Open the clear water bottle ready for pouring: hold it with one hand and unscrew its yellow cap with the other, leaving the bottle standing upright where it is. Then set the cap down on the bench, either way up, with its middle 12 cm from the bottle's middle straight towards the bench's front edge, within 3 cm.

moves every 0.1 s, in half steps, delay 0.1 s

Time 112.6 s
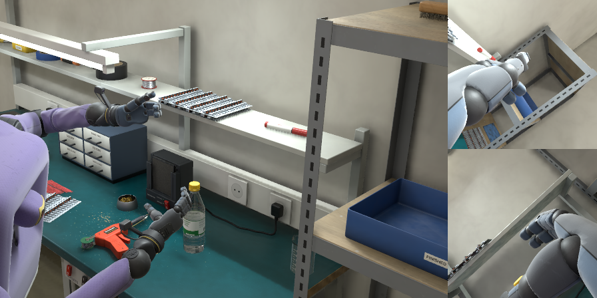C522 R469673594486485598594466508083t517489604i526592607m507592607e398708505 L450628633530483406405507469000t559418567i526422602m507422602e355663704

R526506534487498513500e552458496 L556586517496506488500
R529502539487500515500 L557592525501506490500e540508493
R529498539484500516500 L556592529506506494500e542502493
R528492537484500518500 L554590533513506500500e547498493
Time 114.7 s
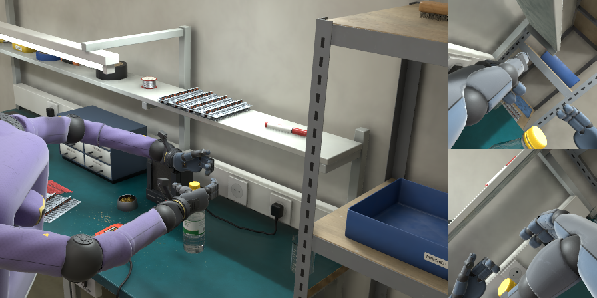C522 R485671614488507599599500512083t517489604i526592607m507592607e429661505 L484675650510505401401500490000t559418567i526422602m507422602e383663697

hold
R496500499
R496504499e503506503 Le504506499
R496508499e506506502 L496496499
R499510497e506510500 L498494499e504510501
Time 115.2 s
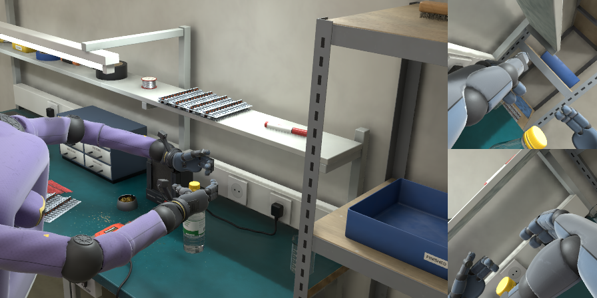C522 R485672614488507599599500512083t517489604i526592607m507592607e430662505 L483675650510505401401500490000t559418567i526422602m507422602e383663697

R499512497500500500500e506516500 Le505510504
R497516497e509520499 Le505512504
R497520497e509520497 Le504514506
R496522499500500500500e511522497 Le504514506
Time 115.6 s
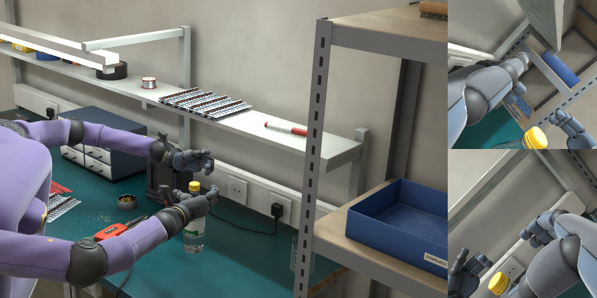C522 R486676614488507599599500512083t517489604i526592607m507592607e431664504 L484675651510505401401500490000t559418567i526422602m507422602e383665699

R496524499e511526497 Le504516506
R496524499e511526497 Le504518506
R497526497e511528497 Le504514506
R497526497e513528498 Le506510506
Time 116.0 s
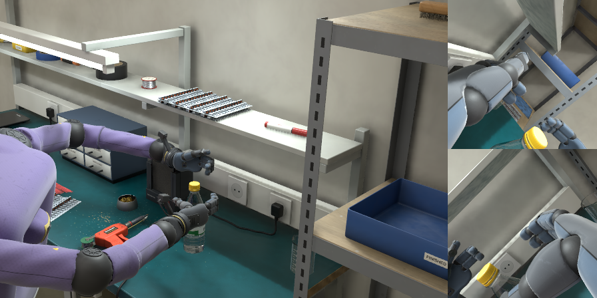C522 R486683614488507599599501512083t517489604i526592607m507592607e434668503 L484675651510505401401500490000t559418567i526422602m507422602e383668700

R497526497e513530498 Le506506506
R497526497e513530498 Le509506505
R496524499e513530498 Le507506504
R496522499e513530498 Le508504503
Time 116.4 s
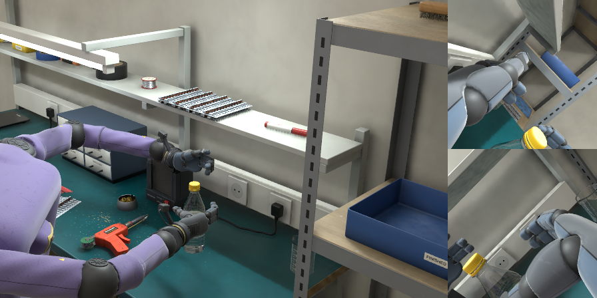C522 R486690614488507599599500512083t517489604i526592607m507592607e437673502 L484675651510505401401500490000t559418567i526422602m507422602e383669702

R496522499e511528499 Le508504503
R497518497e509524499 Le508504501
R496516499e509524499 Le508504501
R498512499e508522501 L499498497
